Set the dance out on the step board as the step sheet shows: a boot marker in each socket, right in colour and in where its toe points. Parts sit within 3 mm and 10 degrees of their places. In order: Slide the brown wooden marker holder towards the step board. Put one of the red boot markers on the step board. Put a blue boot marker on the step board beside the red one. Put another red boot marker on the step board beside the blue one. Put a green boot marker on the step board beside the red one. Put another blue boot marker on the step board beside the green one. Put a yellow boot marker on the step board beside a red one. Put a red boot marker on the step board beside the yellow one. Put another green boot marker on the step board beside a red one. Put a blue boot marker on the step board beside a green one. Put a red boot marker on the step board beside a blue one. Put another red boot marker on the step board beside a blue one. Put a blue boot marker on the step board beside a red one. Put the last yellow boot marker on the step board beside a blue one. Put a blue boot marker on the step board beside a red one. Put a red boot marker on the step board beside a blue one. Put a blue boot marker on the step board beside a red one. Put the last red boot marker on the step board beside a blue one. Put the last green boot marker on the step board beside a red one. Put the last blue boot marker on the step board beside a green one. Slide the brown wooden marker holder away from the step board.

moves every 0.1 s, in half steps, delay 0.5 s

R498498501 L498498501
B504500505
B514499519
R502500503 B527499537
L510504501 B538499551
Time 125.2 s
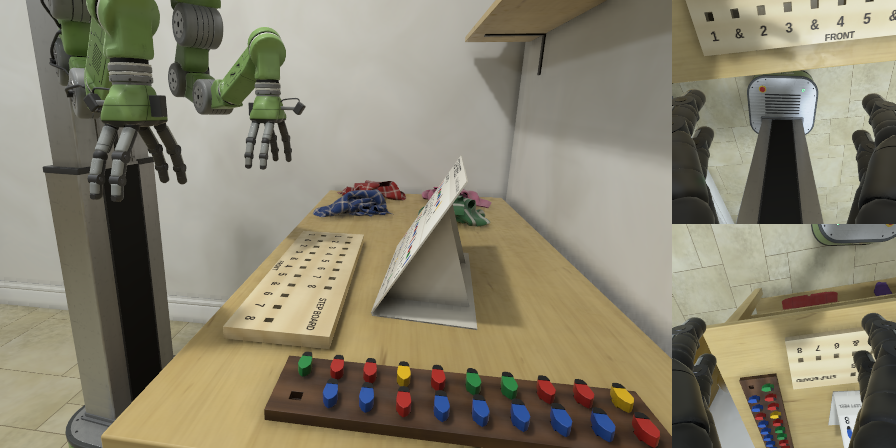C516 R423533417500600500528500596126t518426647i518574647m482574647r482426647e379498474 L460534508500600500471500404126t518574647i518426647m482426647r482574647e412497564

B544500559
B545500561
B542500557
B534499546
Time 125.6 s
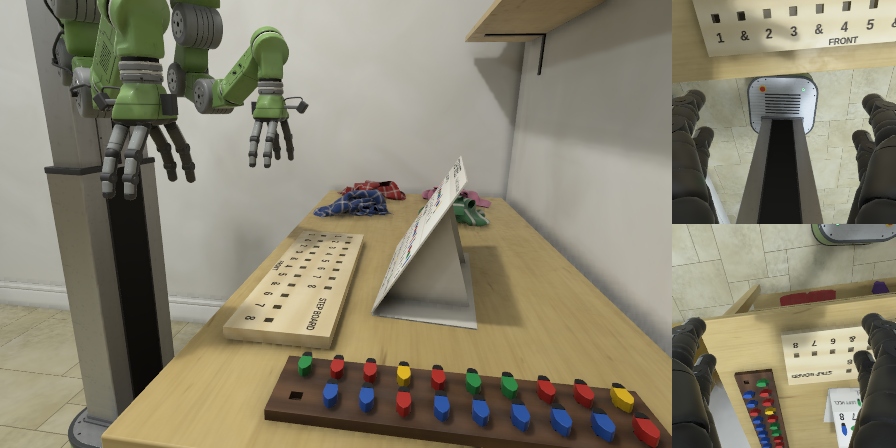C516 R433532418501600500523500597126t518426647i518574647m482574647r482426647e388498473 L465533512501600500477500403126t518574647i518426647m482426647r482574647e416497564

B522499530
B509500513
hold
hold
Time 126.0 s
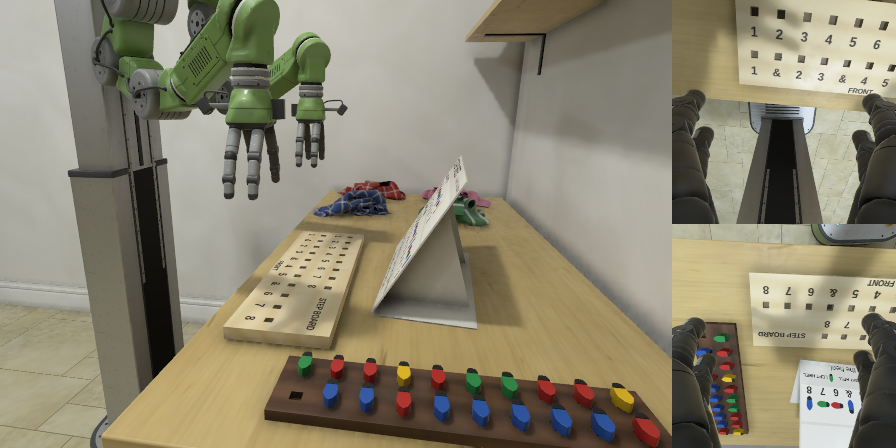C516 R476533427499600500505500600126t518426647i518574647m482574647r482426647e418498473 L490535525499600500495500400126t518574647i518426647m482426647r482574647e429497568

hold
hold
hold
hold
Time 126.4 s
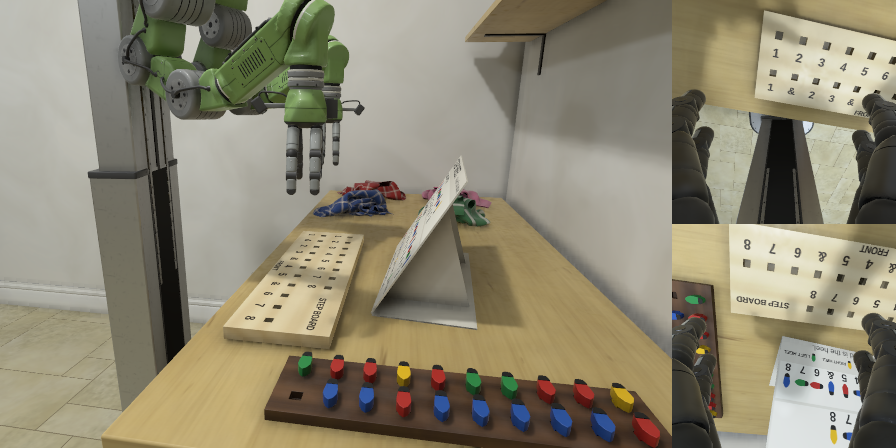C516 R486533432500600500499500600126t518426647i518574647m482574647r482426647e427498474 L494534531500600500500500400126t518574647i518426647m482426647r482574647e432497570

hold
hold
hold
R501502491 L514498519500494500500
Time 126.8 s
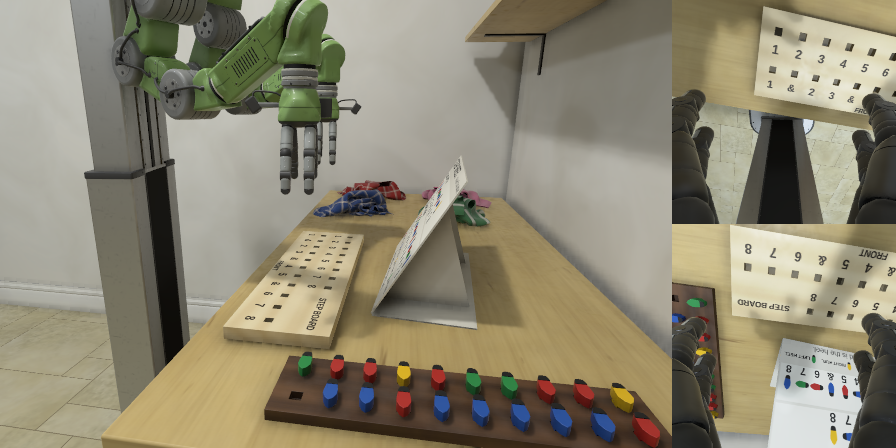C516 R486533432500600500500500600126t518426647i518574647m482574647r482426647e427498474 L494534530500600500500500400126t518574647i518426647m482426647r482574647e433497569

R511508475 L536498541500486500500
R518516458500502500500 L556496564500478500500
R520522445500504500500 L567494584500472500500
R522528430500504500500e537510459 L567494596500470500500
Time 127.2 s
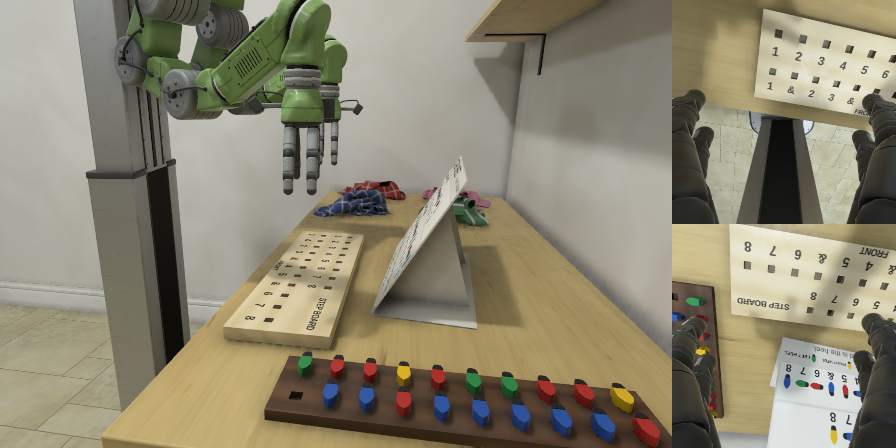C516 R485533432500600500500500600126t518426647i518574647m482574647r482426647e427498474 L494534530500600500500500400126t518574647i518426647m482426647r482574647e433497570

R520532418497506499500e534502455 L556494604501470497500
R512536412497506499500 L537492610501470497500
R504540413497506499500 L521492613502470499500
R494544416497508497500 L511492612502470499500
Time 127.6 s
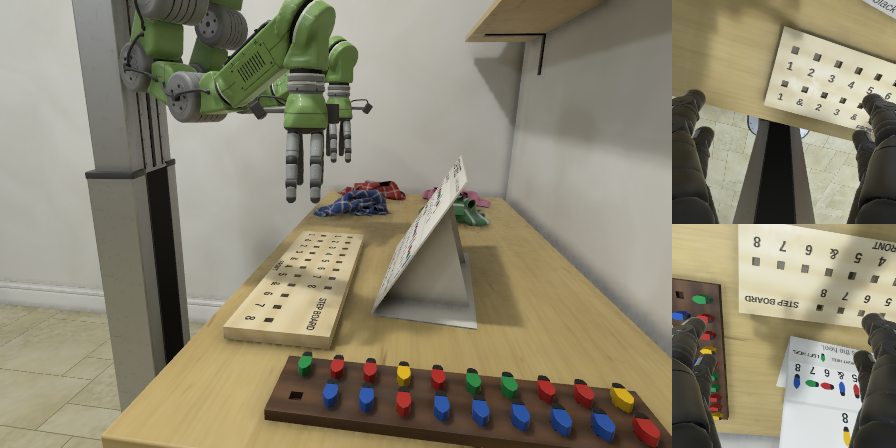C516 R489536423500600501501499600126t518426647i518574647m482574647r482426647e433500468 L506533543499600500516500401126t518574647i518426647m482426647r482574647e438496571

R486548418497510497500 L506492609502468499500
R480548418497510497500 L511494606502468499500
R477548421497508499500 L523494604502470499500
R480544431497508499500 L533494603502470499500
